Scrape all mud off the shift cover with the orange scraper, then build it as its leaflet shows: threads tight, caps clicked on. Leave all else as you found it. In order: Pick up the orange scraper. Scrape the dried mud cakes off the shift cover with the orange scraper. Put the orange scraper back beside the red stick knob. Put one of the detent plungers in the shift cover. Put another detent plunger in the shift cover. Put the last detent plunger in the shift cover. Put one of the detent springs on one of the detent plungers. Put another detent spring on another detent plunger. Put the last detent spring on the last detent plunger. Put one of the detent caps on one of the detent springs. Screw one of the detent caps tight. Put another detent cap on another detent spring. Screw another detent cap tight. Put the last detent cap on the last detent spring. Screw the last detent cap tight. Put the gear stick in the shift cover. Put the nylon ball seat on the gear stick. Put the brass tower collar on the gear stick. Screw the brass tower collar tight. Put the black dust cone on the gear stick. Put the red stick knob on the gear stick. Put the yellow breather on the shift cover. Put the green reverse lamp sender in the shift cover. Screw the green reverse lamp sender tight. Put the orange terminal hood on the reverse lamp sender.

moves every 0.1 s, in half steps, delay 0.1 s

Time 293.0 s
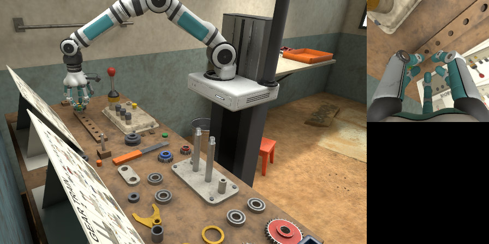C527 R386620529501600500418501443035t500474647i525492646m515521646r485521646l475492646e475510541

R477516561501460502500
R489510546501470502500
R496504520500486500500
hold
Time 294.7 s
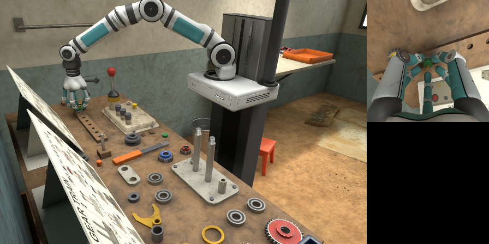C527 R379628542501600500439500420035t500474647i525492646m515521646r485521646l475492646e469518546

Rt500509500i492503500m495493500r505494500l507502500
Rt500510500i490503500m494491500r506492500l510503500
Rt500505500i493502500m497496500r503496500l510503500
Rt500505500i495501500m497496500r503496500l505501500
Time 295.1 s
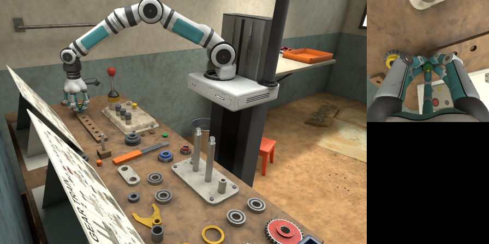C527 R379632542500600500439500420021t500482647i519494647m511516647r488516647l481494646e468519546

Rt500502499i498501499m498498499r502498499l501500499
Rt500508496i490503494m493490494r507491494l509503494
Rt500514492i482506489m488484488r511484489l517506489
Rt500517489i478507485m485480484r514481484l522507485
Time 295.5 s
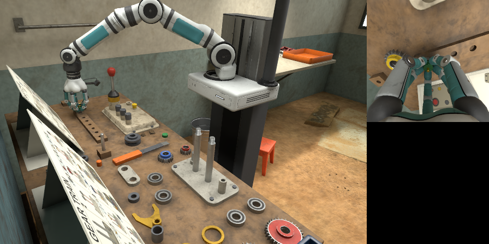C527 R379631542500600500439500420018t500484647i516495647m510514647r490514647l484495647e468519546

Rm486481485r514481485l521507486
R500488506501498502500t500516490i479507486l520507487
R497470516501494502500r513482486
R496454537500484500500
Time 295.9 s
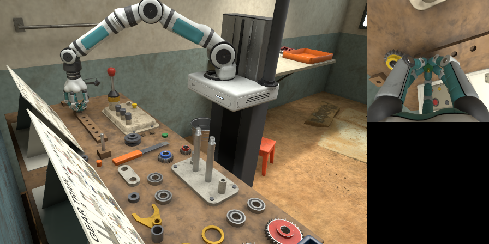C527 R379631542500600500440500420016t500485646i515495646m510513647r491513646l485495646e469519546

R499448570500472500500
R516456583500466500500
R534464586501464502500
R550470578501462502500
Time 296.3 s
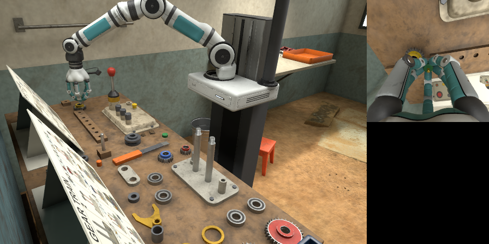C527 R380622555500600500456500410016t500485646i515495646m510513647r491514646l485495646e472514552

R563476571500462500500
R575480563502462499500
R584486553502462499500
R590492541500464500500
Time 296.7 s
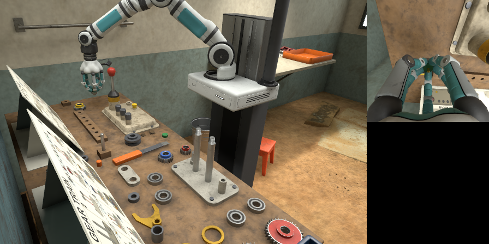C527 R393617571500600500484500401016t500485646i515495646m510513647r491514646l485495646e481503559

R595496530500464500500
R596500515502462499500
R599506497502462499500
R594512478499462498500
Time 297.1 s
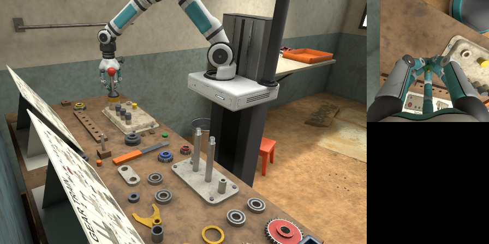C527 R413616578499600500512500401016t500485646i515495646m510513647r491514646l485495646e493492561

R585516458499464498500
R569516444502466499500
R551516440502470499500t500515491i479508486m485481485r512481486l519506488
R530512453499478498500
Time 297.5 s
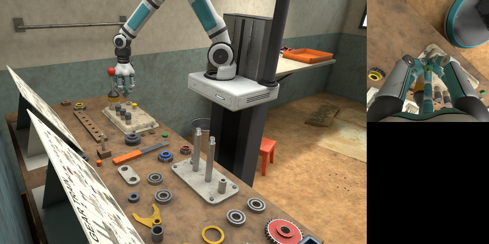C527 R430619572500600500536500407016t500485646i515495646m510513647r491514646l485495646e503485557

R512504479
hold
hold
hold
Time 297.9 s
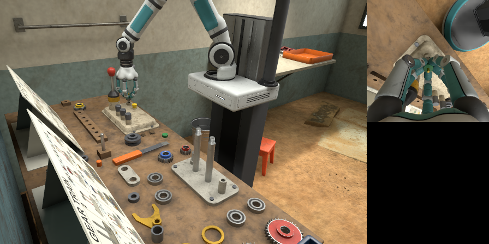C527 R436622564500600500548500412016t500485646i515495646m510513647r490513646l485495646e504484555

R502500499
hold
R502504499
R502510499
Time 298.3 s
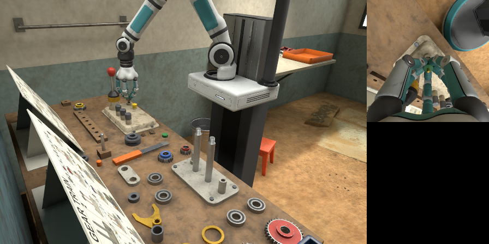C527 R436622564500600500548500412016t500485646i515495646m510513647r490513646l485495646e504484555

R502512499
R502510499
R500506500
hold
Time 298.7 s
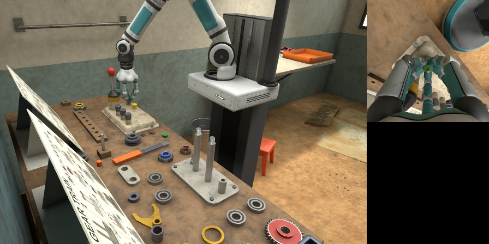C527 R436624563500600500548500412016t500485646i515495646m510513646r490513646l485495646e502485555

hold
R503502501491546510500
R504502501482590515500
R503502501484604508500
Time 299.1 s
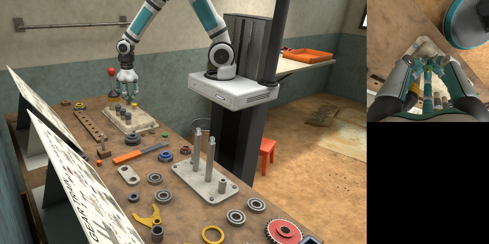C527 R436624564498600498535498407016t500485646i515495646m510513646r490513646l485495646e503485556

R500502500489606500500
R499500498490604497500r515481485l520508487
R499500498490604495500
R500500500492604494500
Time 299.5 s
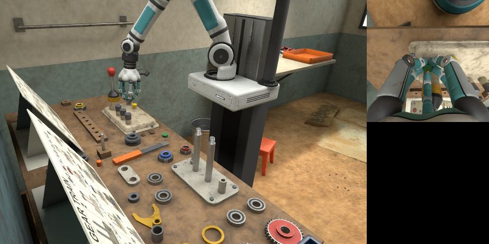C527 R436624564493599493459491409016t500485646i515496646m508514646r489513647l484494646e505484557

R500500500492604494500
R500500500490604495500
R500500500490604495500
R500500500491602493500
